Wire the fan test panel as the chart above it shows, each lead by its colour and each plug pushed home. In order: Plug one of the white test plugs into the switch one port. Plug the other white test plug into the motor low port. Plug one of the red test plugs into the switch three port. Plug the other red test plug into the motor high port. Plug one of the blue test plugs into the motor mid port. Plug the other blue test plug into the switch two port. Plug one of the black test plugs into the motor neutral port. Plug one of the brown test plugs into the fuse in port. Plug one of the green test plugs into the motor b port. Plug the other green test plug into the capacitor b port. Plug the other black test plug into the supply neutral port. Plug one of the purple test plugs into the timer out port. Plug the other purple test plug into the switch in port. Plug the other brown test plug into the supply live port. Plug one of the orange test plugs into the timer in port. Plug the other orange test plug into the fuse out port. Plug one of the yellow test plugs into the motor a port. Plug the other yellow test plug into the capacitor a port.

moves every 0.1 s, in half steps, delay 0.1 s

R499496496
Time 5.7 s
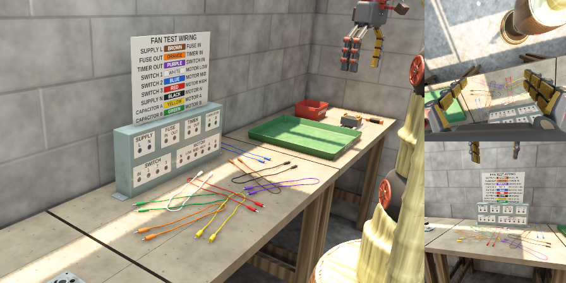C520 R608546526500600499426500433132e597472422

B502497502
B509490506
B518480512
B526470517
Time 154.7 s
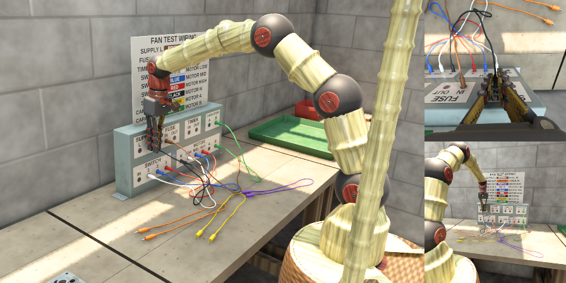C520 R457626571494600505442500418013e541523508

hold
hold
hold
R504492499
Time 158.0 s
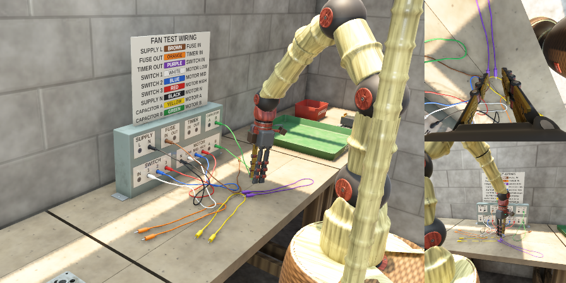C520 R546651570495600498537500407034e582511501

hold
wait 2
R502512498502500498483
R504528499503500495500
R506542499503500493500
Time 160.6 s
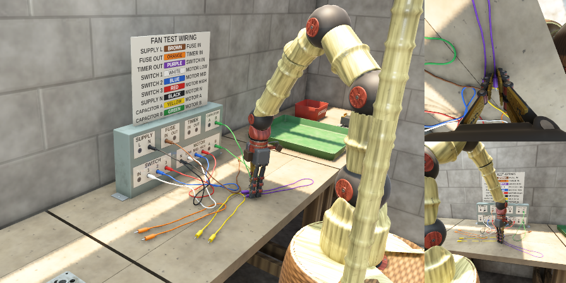C520 R546667570500600500537500407011e576517510

hold
hold
hold
hold
R500478498
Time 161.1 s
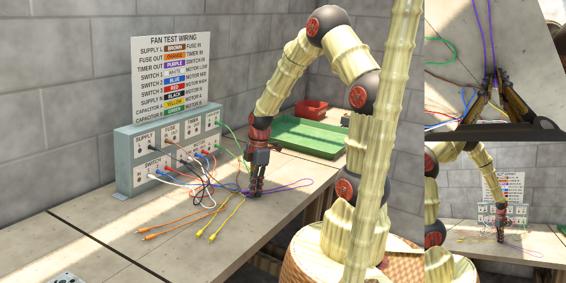C520 R546667570500600500537500407011e576517510

R500456498
R502432498
R502420498500504500500
R500404500500512500500
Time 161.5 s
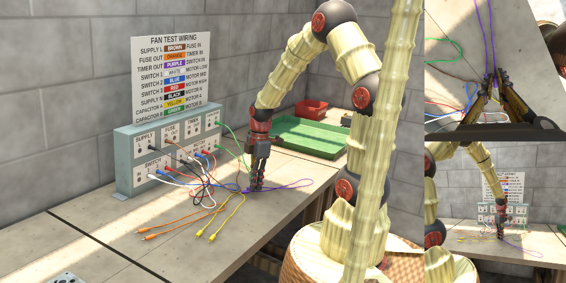C520 R546658570499600500537501407011e578514505

R498392500500522500500
R495384507498534500500
R487382517498540500500
R468394538498544502500
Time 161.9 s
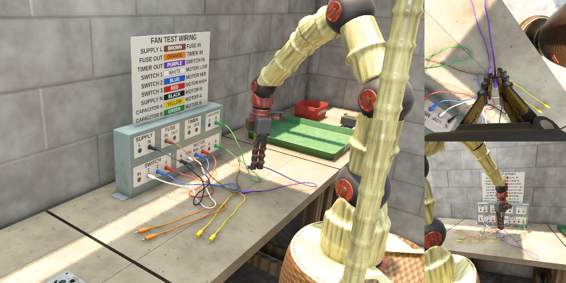C520 R545636571499600501519501402011e583507495

R452414558498544502500
R439444578498544502500
R431470590500544502500
R426490595500544502500
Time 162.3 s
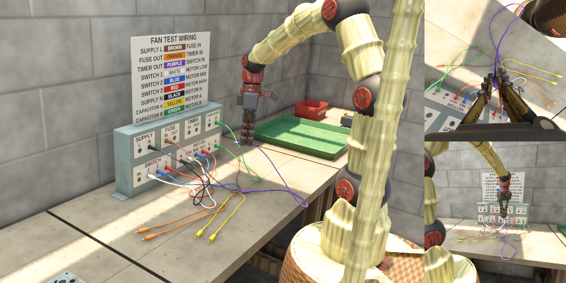C520 R535621584498600500489500401011e581506497

R424498595502544502500
R423504591503544504500
R424508587503544504500
R429514578503540504500
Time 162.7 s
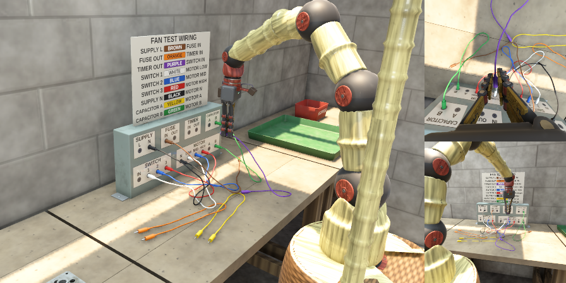C520 R520621603498600500459500409011e571514514

R431518567502534502500
R438520552502522502500
R448516538502512502500
R462510525
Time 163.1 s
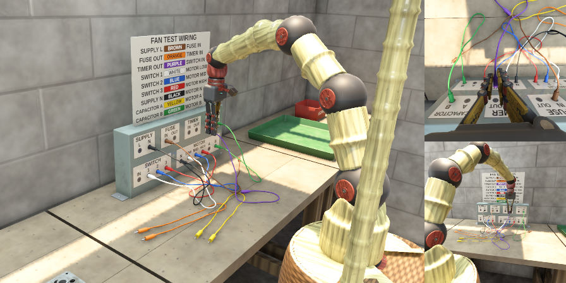C520 R506625616498600501441500419011e561525527

R473504517
R487502508
hold
R500496498
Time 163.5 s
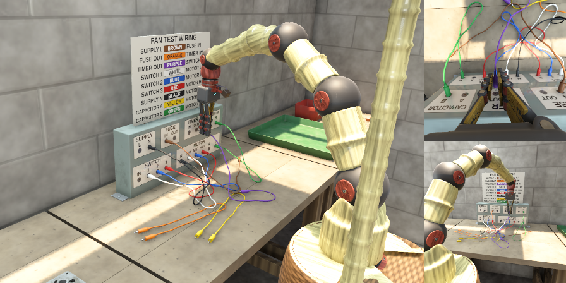C520 R501627620497600502441500420011e557529532

hold
hold
R496496501
R492496503
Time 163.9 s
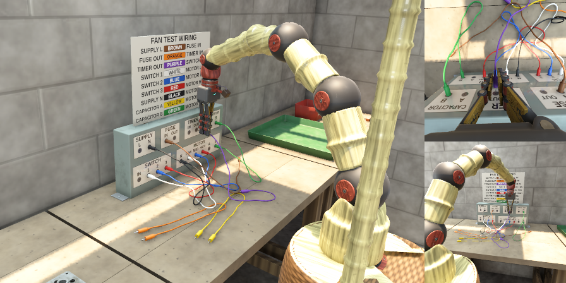C520 R501627620497600502441500420011e557529532

R492496503
R492496503
R494494503
R494494501
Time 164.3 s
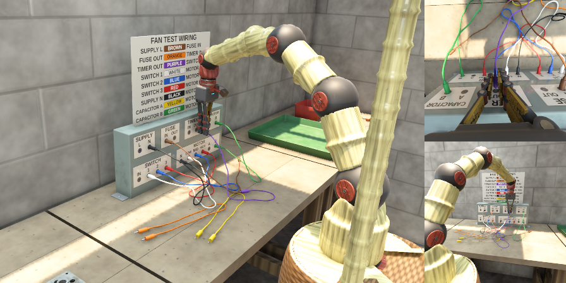C520 R499627621497600502441500420011e556531533

R496496501
hold
hold
hold
R498494498503500504500
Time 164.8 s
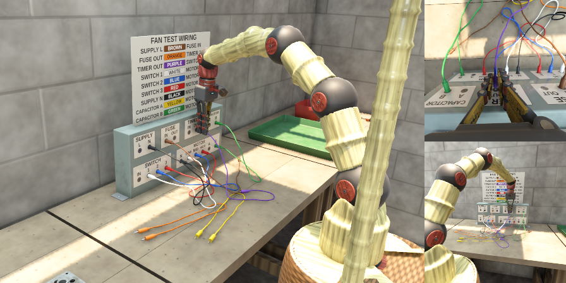C520 R499627622498600502441500420011e555532534

R498494500505500505500
R496492501505500507500
R496490503505500507500
R493488505505500505500
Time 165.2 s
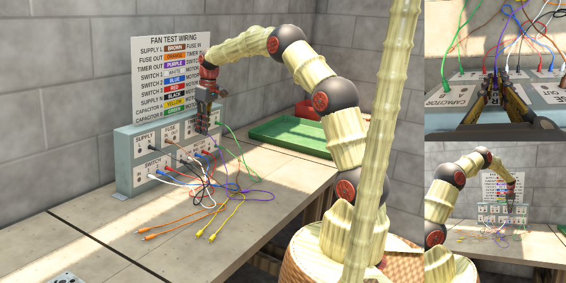C520 R498627622495600504441500420011e556531533

R489486508
R485486509
R485488509
R487488508
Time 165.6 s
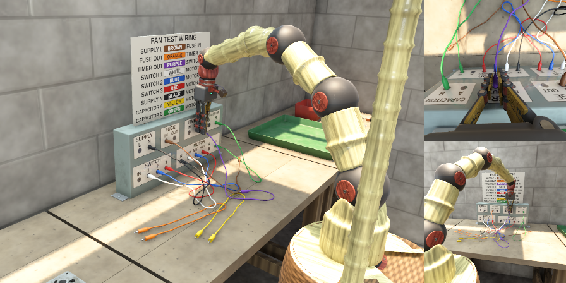C520 R497626623495600504441500419011e555531533

R487488508
R488488510
R487488508
R493490505
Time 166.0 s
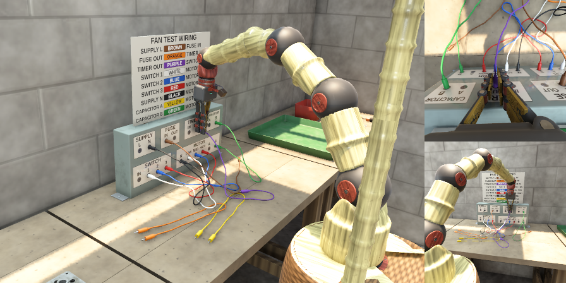C520 R497626623495600503441500419011e554533535

R496490503
R496490501
R496490501
hold
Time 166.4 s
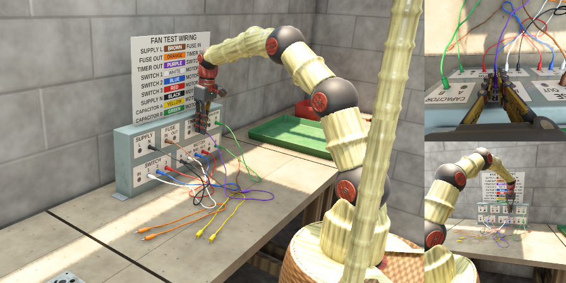C520 R497626623495600504441500419011e555532534

hold
R496490501503500504523
hold
hold
hold
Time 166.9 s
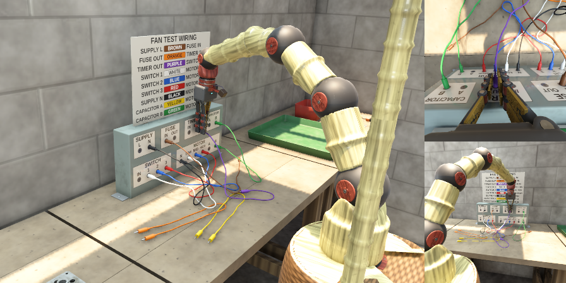C520 R497626623494600504441500419011e555532534

hold
R500494498
hold
hold
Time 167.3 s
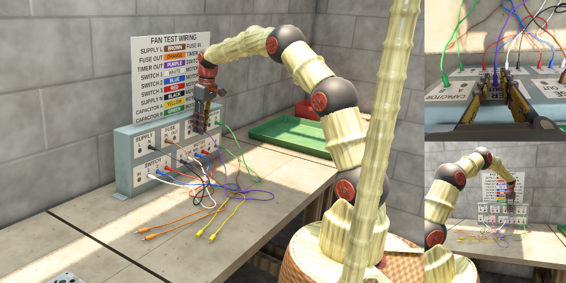C520 R496626624493600505441500419031e555531533

hold
hold
R503486495
R507468493
R514448487502496500500
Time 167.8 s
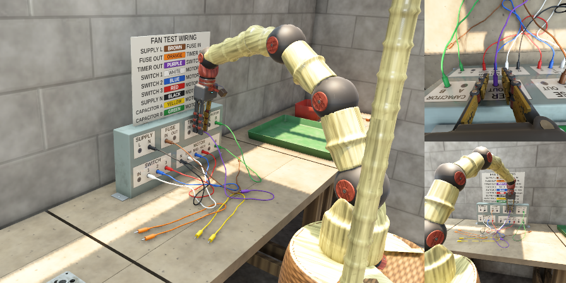C520 R497625624493600505441500419034e556531533

R526438477500490500500
R543454458500480500500
R562486438500466498500
R575520421500456498500
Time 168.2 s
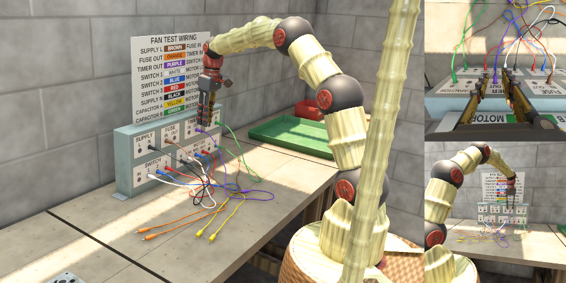C520 R502615620492600505447500415034e561524527

R580538416500452498500
R582546414498452498500
R580550412497452496500
R580548414499452496500
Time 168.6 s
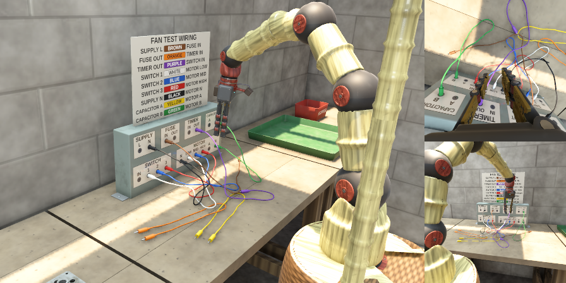C520 R518622603492600503477501403034e570515515

R580550414499450496500
R575552419499452496500
R568558427499456496500
R553560444500462498500
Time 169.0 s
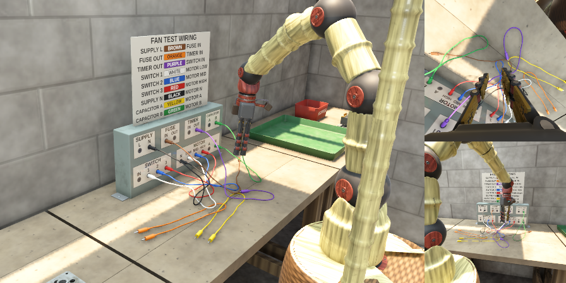C520 R534633586493600500511501401034e578510505

R536562461500468498500
R519558480500476498500
R508550490500486498500
R504530497
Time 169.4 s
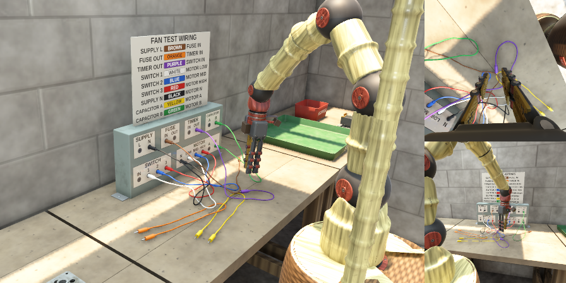C520 R541645578494600499532501405034e580511504

R502510498
hold
hold
hold
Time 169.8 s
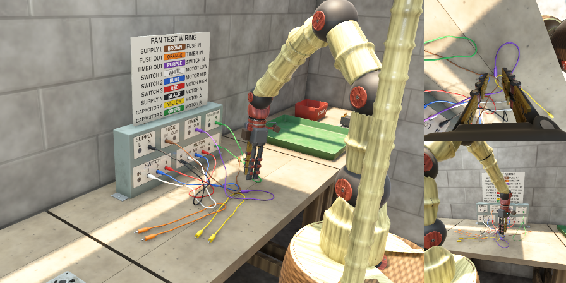C520 R542651577495600498536500407034e579513506

R500514498500500500492
R502530498
R502546498500502500500
R502550500
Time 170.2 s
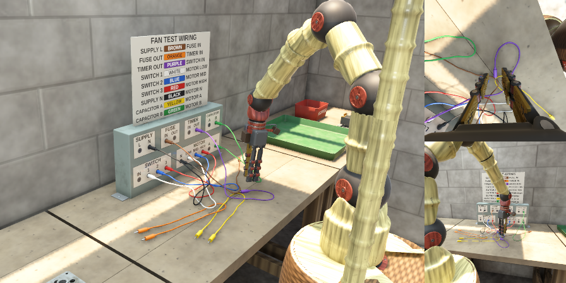C520 R542654577495600498536500407033e578514508

R502550498500502500500
R501542496
R500530498
R501522496
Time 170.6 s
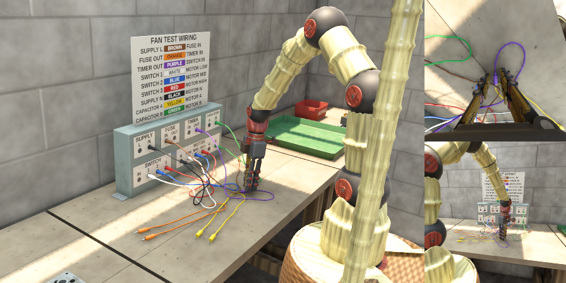C520 R542664578495600498535500406026e576518514

hold
R502504498
hold
hold
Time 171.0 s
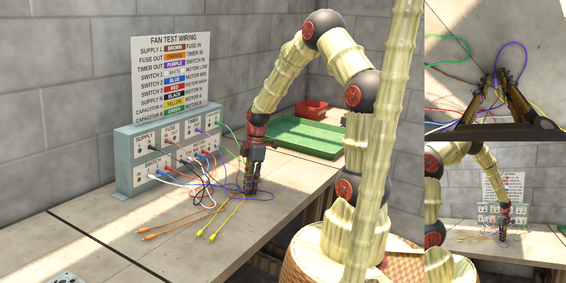C520 R542667577495600498535500406026e575520515

R502504498500500502474
hold
hold
hold
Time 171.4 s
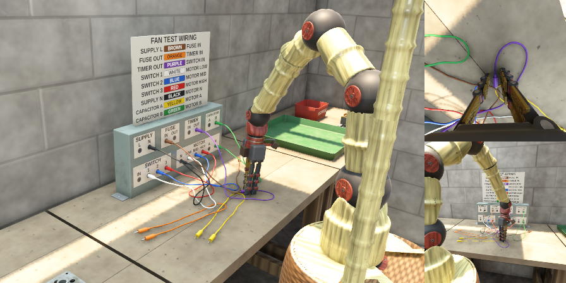C520 R542667577495600498535500406026e575520515

hold
R500504500502500502500
hold
hold
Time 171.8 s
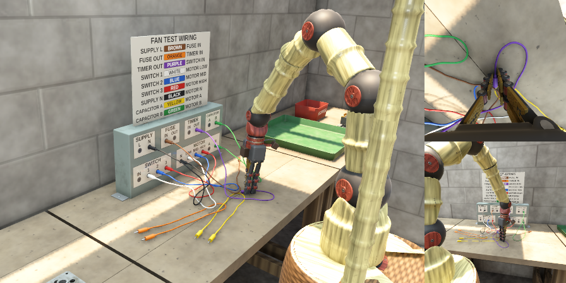C520 R542667577495600497534499406012e575520515

hold
hold
R504492499
R512478498
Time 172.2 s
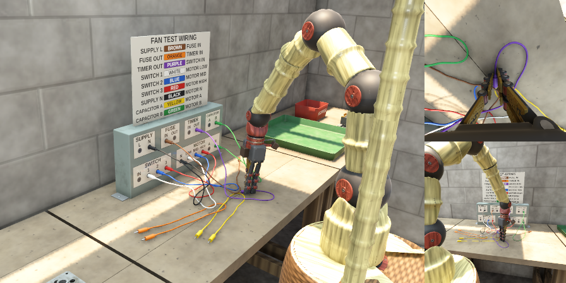C520 R542667577495600498534500406011e575520515

R513454492
R505430483
R495410472500502500500
R485398464500506498500
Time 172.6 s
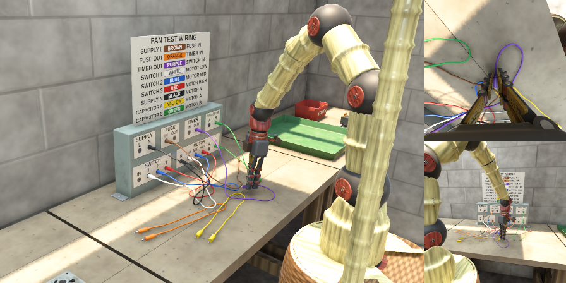C520 R544659576494600499534501406011e578515509

R478390459498512500500
R471388454498518500500
R462390450498522500500
R455394445498522500500
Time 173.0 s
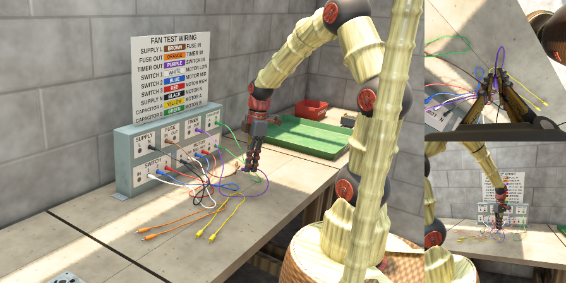C520 R540639568494600499527501404011e583507494

R446402441498524500500
R438410436498524500500
R427420434498524502500
R419432434496524503500
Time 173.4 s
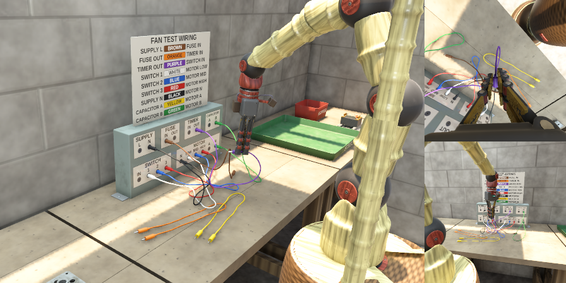C520 R529619557495600501511501401011e587502480

R409448435496524503500
R399468437498524502500
R392490442498524502500
R387508447498524502500
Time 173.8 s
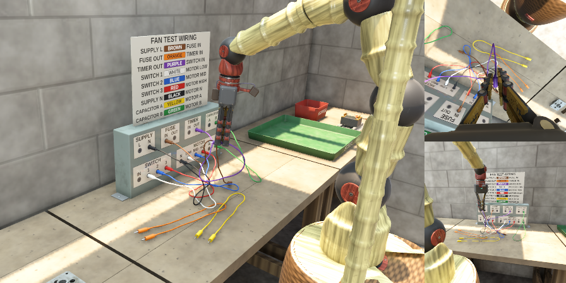C520 R511608544494600502494501400011e586500476

R386522454498524502500
R388530455499524504500
R398536478499524504500
R413540522499526504500
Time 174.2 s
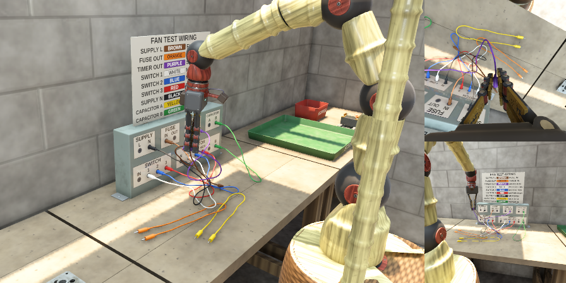C520 R488612534495600503477501403011e574503480

R423550559498526502500
R428562574498524502500
R437578568501524504500
R449592552503524504500
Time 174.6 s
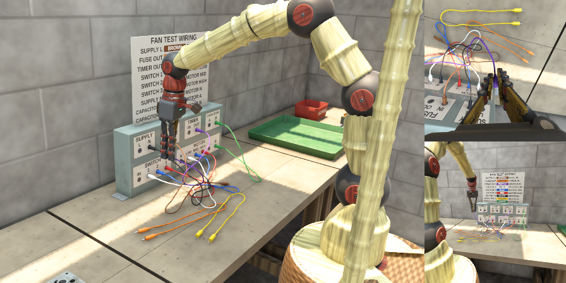C520 R471622542495600502460500408011e557510491

R460600538503524504500
R465598529502520502500
R468586526502516502500
R470570526502510502500
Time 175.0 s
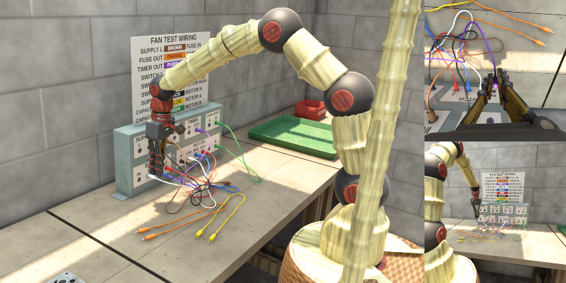C520 R461642551494600504446500416011e543521500

R474548523
R477528520500502502500
R484510515
R495502507
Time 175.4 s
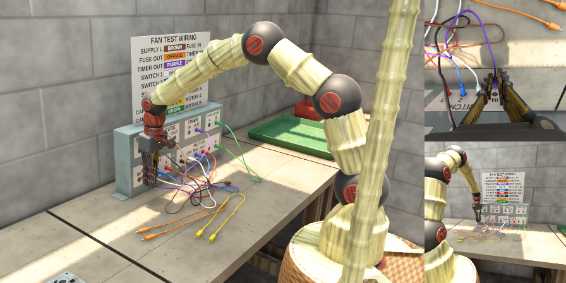C520 R455653556494600505442501418011e536529504

R500498502
hold
hold
hold
